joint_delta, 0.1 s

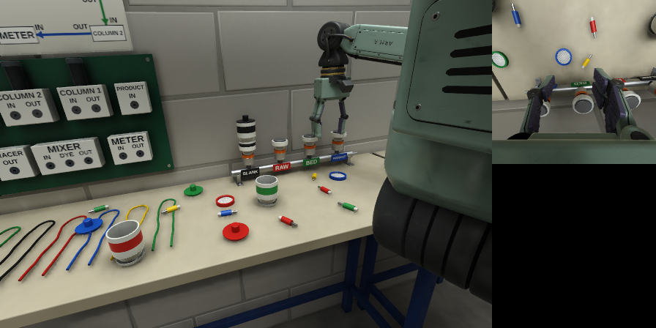R joints 72 108 -74 94 -70 104 -146, 687 -185 155, 0 0 -100, 12 99 0, 66. Torso joints 613. Base. Camera 109 229 316, 91 -24 -35, -28 -96 -7

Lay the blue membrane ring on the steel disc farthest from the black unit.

R547464480549470473506500 B500500500
